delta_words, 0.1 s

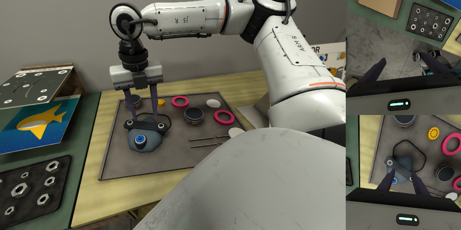R -95 301 330, 0 100 0, 93 0 36, 59. L -516 133 -116, 0 100 0, 72 0 70, 128. Base. Head -44 43. Camera 412, 0 68 73, 100 0 0

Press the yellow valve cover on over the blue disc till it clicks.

R right 9 down 4 away 50 tipaway 0 L right 0
